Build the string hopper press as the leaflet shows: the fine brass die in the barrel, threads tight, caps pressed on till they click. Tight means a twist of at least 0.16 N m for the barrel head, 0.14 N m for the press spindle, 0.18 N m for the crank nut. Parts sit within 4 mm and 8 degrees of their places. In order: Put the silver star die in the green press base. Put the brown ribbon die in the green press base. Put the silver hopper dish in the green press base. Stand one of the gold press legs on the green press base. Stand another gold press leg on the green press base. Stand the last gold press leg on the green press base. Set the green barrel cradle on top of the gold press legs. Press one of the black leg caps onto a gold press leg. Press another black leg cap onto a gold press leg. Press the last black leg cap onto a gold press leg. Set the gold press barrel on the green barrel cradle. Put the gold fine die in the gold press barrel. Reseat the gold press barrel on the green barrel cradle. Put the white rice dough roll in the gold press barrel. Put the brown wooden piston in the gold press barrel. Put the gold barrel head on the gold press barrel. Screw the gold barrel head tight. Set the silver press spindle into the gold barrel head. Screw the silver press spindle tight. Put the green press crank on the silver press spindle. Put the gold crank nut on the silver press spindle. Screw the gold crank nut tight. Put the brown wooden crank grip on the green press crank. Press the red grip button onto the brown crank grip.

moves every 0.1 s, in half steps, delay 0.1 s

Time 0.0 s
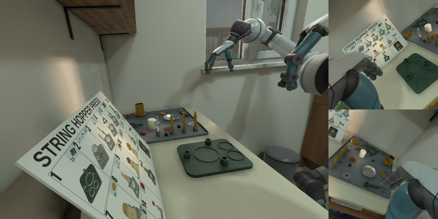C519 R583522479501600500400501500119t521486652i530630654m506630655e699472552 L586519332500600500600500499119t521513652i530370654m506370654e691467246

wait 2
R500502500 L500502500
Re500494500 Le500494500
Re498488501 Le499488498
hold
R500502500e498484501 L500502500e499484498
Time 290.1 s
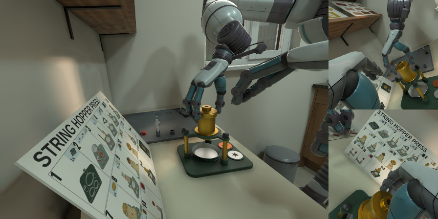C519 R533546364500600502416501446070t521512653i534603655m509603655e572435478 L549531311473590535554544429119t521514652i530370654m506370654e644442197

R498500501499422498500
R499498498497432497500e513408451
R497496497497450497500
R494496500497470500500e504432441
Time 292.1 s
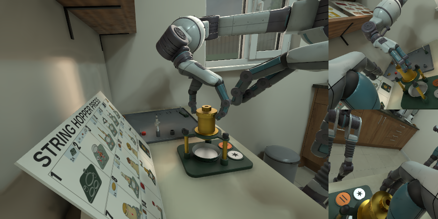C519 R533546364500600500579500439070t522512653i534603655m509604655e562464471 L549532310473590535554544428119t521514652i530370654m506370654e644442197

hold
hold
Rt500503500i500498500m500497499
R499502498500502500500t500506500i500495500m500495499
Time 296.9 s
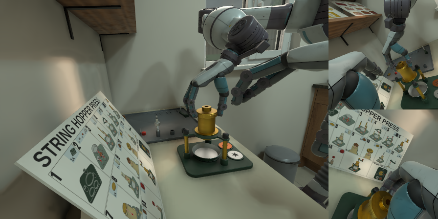C519 R533546364500600500401500516060t521517653i534598655m509598654e562456470 L549531311473590535554544428119t521514652i530370654m506370654e644442197

R500500500500534500500t503519498
R500500500502534499500
R500500500503534500500e482488455
R499500498501534502500
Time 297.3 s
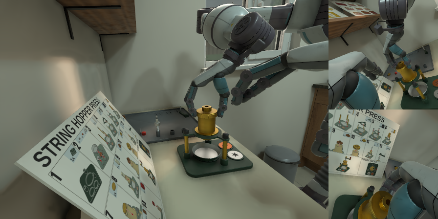C519 R533546364500600500408500539060t520517653i534598655m509598654e559455463 L549531311473590535554544428119t521514652i530370654m506370654e644442197

R499500498501534502500e486494459
R500500500503534500500t505519498
R500500500503526500500
R500500500500518500500
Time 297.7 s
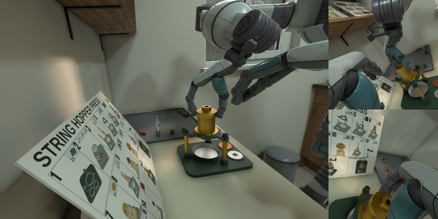C519 R533546364500600501418500558060t519517653i534598655m509598654e556455457 L549532311473590535554544428119t521514652i530370654m506370654e644442197

R500500500500494500500t507519498 L500498500
hold
hold
R500500500 L500500500
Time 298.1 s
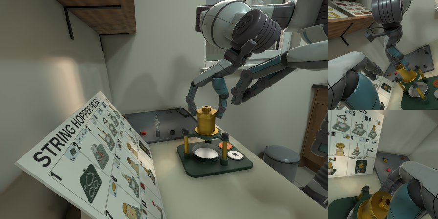C519 R533546364500600500417500555060t522517653i534598655m509598654e557456458 L549531311473590535554544428119t521514652i530370654m506370654e644442197

hold
R499500498500504500500
R499498498500508500500
R499498498501508502500
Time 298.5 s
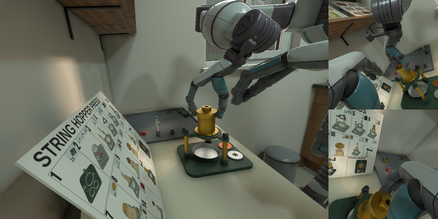C519 R533546364501600500418500557060t522517653i534598655m509598654e557456458 L549531311473590535554544428119t521514652i530370654m506370654e644442197

R497498500501506502500
hold
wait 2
Rt503511499i500495499m500495499
Rt500501500i500499500m500499500
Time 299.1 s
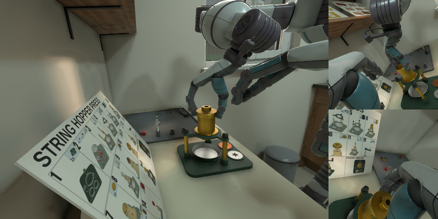C519 R532546364500600500419500558061t521516653i534598655m509598655e556456457 L549531311473590535554544428119t521514652i530370654m506370654e644442197

Rt500499500i500501500m500501500
hold
R500498500t501500500i500501500m500501500
Rt501500500i500502500m500501500
Rt501496500i500505500m500505500
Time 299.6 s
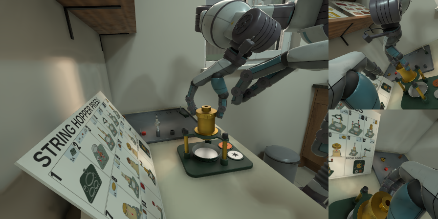C519 R532546364500600501419500559065t520514653i534599655m509599655e556456457 L549531311473590535554544428119t521514652i530370654m506370654e644442197

Rt501495500i500505500m500506500
hold
Rt500499500m500502500
hold
hold
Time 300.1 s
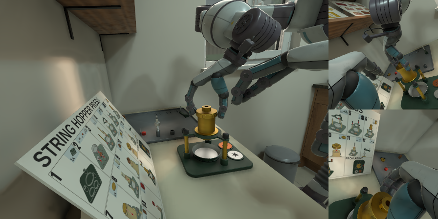C519 R532546364500600501419500559073t521511653i534604655m509605655e556456457 L549531311473590535554544428119t521514652i530370654m506370654e644442197

Rt500501500
hold
R500498500
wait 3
R500492500t500501500i500499500m500499500
R500482500t500506500i499497500m500497500e503484500
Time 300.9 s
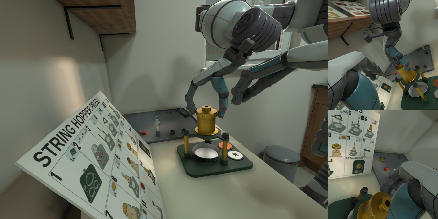C519 R532545364500600501419500559073t521511653i534604655m509605655e556456457 L549531311473590535554544428119t521514652i530370654m506370654e644442197

R502470499t500502500i500499500m500499500e504476502
R502466499m500499500e505476503
R500466500t500498500i500501500
R499470498
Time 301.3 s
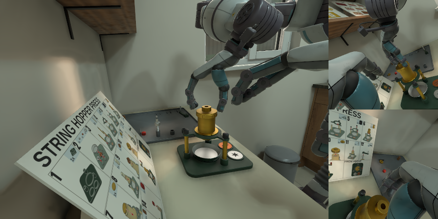C519 R532538364500600501419499559069t521514653i534603655m509603655e557451457 L549531311473590535554544428119t521514652i530370654m506370654e644442197

R500484500t500499500
hold
hold
hold
R489488509500488500500t500503500i500497500m500496500
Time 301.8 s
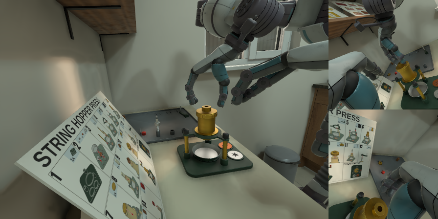C519 R532536364500600501419500559070t521513653i534603655m509603655e558450458 L549531311473590535554544429119t521514652i530370654m506370654e644442197

R477478523500478500500t500507500i500493500m500493500
R465474539500470500500t500510500i500490500m500490500
R459482547498464501500t500511500i500489500m500489500e540486576
R453486549498462501500t500510500i500495500m500495500
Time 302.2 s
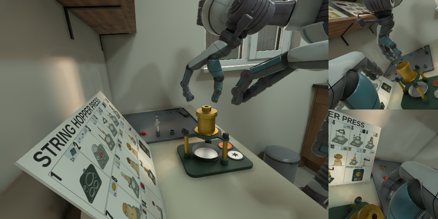C519 R527532369500600501411500545054t521520653i534595655m509595655e564447470 L549531310473590535554545429119t521514652i530370654m506370654e644442197

R451490551500462500500t500502500i500495500m500495500
R450500549500462500500t500502500i500496500m500496500
R451512548497460500500t500499500i500499500m500499500e546514571
R453522549497460500500t501507499i500497499m500497499
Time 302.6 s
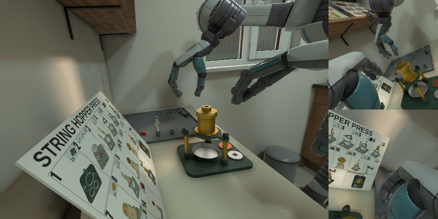C519 R517532379500600501402500518042t521526653i534588655m509588655e572448485 L549531311473590535554545429119t521514652i530370654m506370654e644442197

R453524549498462501500t500502500i500499500m500499500
R456530547498462501500t500504500i500497500m500497500
R456532547498462501500t500508499i500495500m500495499
R456534547497462500500t499500500i500501500m500501500e533520540
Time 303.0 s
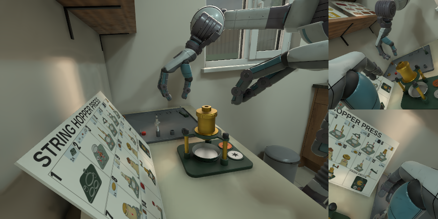C519 R507537389500600501400500490036t522530653i534586655m509586654e580453495 L549531311473590535554544429119t521514652i530370654m506370654e644442197

R455534545497462500500t500498500i500502500m500502500e528514532
R455532545498462501500e522514526
R456534544498462501500e517514520
R457536545497462500500
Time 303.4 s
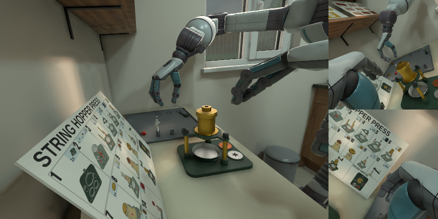C519 R498544398500600501407501463037t521529653i534587654m509587654e584456500 L549531311473590535554544429119t521514652i530370654m506370654e644442197

R456534544497462500500
R458536543498464501500
R462538539498466501500
R473534527500474500500
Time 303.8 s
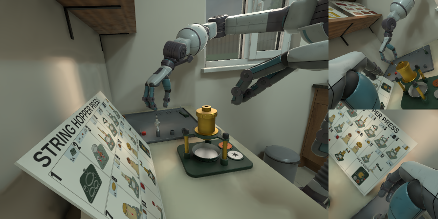C519 R490551407500600500420500440038t521529653i534587654m509587654e584460501 L549531311473590535554544429119t521514652i530370654m506370654e644442197

R486532515500484500500
R494520505500492500500
hold
hold
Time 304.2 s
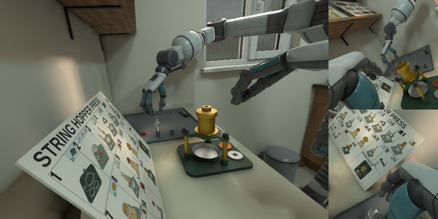C519 R486557410501600500427501431038t521529653i534587654m509587654e584463501 L549531311473590535554544428119t521514652i530370654m506370654e644442197

R502500499
R502502499
R503512500e499498498
R505524503e500502500
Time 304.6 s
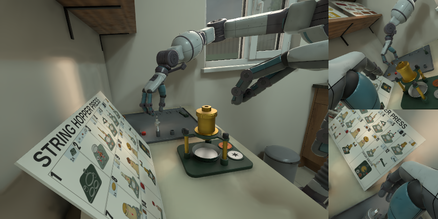C519 R487557409501600500427501431038t521529653i534587654m509587654e583463500 L549531311473590535554544428119t521514652i530370654m506370654e644442197

R503538503e496512498
R501548502e493520495
R500550500e491522492
R497538500e495516494
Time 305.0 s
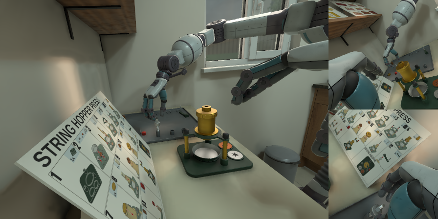C519 R488565410501600500427501431038t521529653i534587654m509587654e582466499 L549531311473590535554544429119t521514652i530370654m506370654e644442197

R500534500e496514495
R502524499e497510497
R500510500e499504498
R500504500
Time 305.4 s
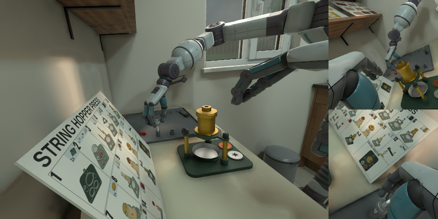C519 R487571410501600500427501431038t521529653i534587654m509587654e581468498 L549531311473590535554544428119t521514652i530370654m506370654e644442197

hold
hold
Rt500502500i500499500m500499500
Rt500505500i500495500m500495500
hold
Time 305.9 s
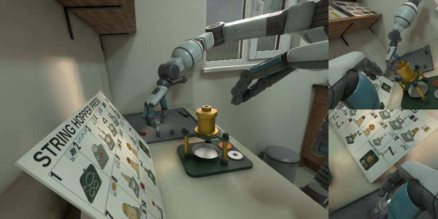C519 R487571410501600500427501431035t522531653i534586655m509586654e581469498 L549531311473590535554544429119t521514652i530370654m506370654e644442197

Rt500504500i500495500m500495500
Rt500504500i500495500m500495500
Ri500495500m500495500
Rt500503500i500495500m500495500
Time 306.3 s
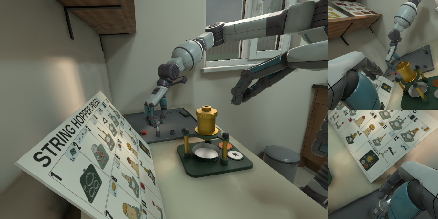C519 R487571410501600500427501431023t522536653i534579655m509579654e581469498 L549531311473590535554544428119t521514652i530370654m506370654e644442197

Rt499500500i500495500m500500501
Rt500499500i500495500m500501500
Rt500503499i500499499m500498499
Rt501510498i499497499m500495498
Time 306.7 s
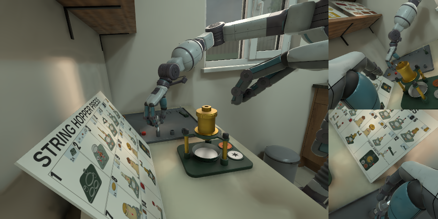C519 R487571410501600500427501431022t521535653i534575655m509579655e581469498 L549531311473590535554544428119t521514652i530370654m506370654e644442197

Rt501512497m500494498
Rt501509498m500496499
Rt501510497i499495498m500495498
Rt501511497i499494498m499494498
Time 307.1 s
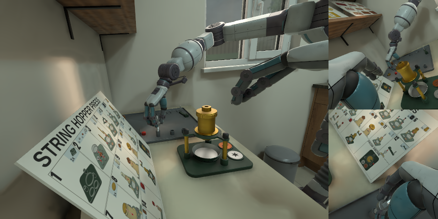C519 R487571410501600500427501431019t522537653i533576655m509578655e581469498 L549531311473590535554544428119t521514652i530370654m506370654e644442197

hold
hold
hold
R500496500
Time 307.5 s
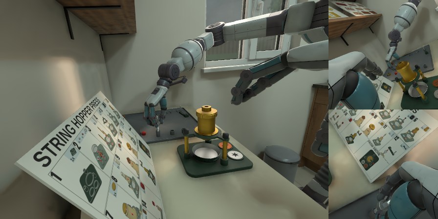C519 R487571410501600500427501431019t522538653i533576654m508577654e581469498 L549531311473590535554544428119t521514652i530370654m506370654e644442197

R500486500
R500470500
R503452497
R509436492e511468509
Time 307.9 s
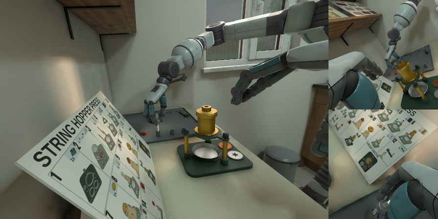C519 R487566410500600500427500431019t522538653i533576654m508577654e582467500 L549531311473590535554544428119t521514652i530370654m506370654e644442197

R524428476t500512497i499494498m500493497e511460509
R542426457t501514496i499493498m500492497e511456506
R556428443500498500500t501516496i499492498m500491497
R561422436
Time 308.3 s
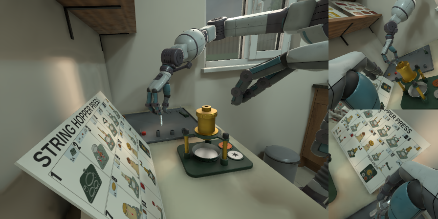C519 R495551402500600500428500431018t522538653i534575654m509577654e585458501 L549531311473590535554544428119t521514652i530370654m506370654e644442197

R565430435502498499500
R564428433m500491496e502462496
R564426433499498498500e501456492
R565428435499496498500e498458486
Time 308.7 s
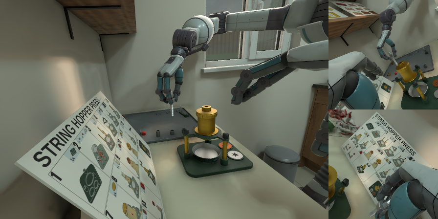C519 R508536389500600500428500430018t522538653i534575655m509577655e586451501 L549531311473590535554544428119t521514652i530370654m506370654e644442197

R564424436e499456487
R564430433e492460478
R564444436502498499500e489466478
R559454437e487466476
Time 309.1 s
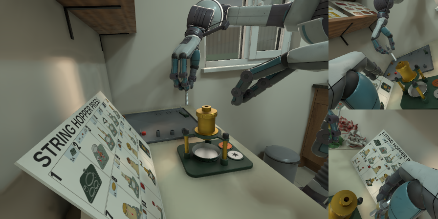C519 R522522375499600501429500429018t522538653i534575655m509577655e585442497 L549531311473590535554544428119t521514652i530370654m506370654e644442197

R555474444e485476476
R547488451499498498500e483484475
R530506468
R517520483
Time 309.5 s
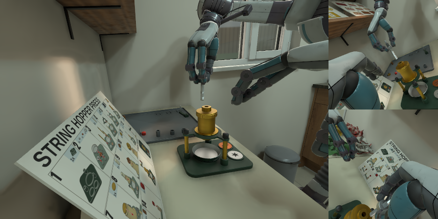C519 R531519365500600501430500429018t522538653i534575655m509577655e582438492 L549531311473590535554544428119t521514652i530370654m506370654e644442197

R506520495
R502506499
hold
hold
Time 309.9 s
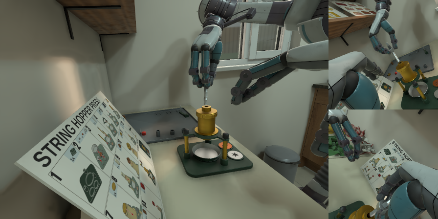C519 R532521365500600500430500429018t522538653i534575655m509577655e581440492 L549531311473590535554544428119t521514652i530370654m506370654e644442197

hold
R501502502500498500500
R503504500500494500500
R503506500500494500500
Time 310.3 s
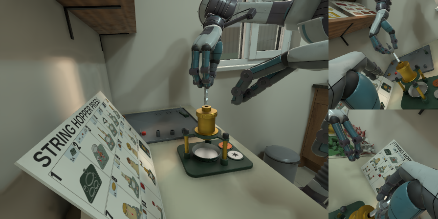C519 R533522364500600500431500427018t522538653i534575655m509577655e581440492 L549531311473590535554544429119t521514652i530370654m506370654e644442197

R503504500500494500500
R503504500
hold
R500502500
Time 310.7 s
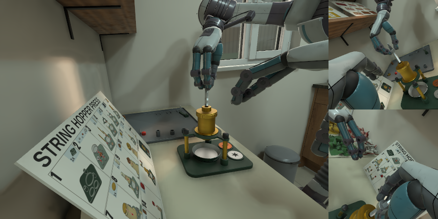C519 R533523365500600500433500425018t522538653i534575655m509577655e581441492 L549531311473590535554544428119t521514652i530370654m506370654e644442197

R500504500
R500506500
R500506500
R500504500
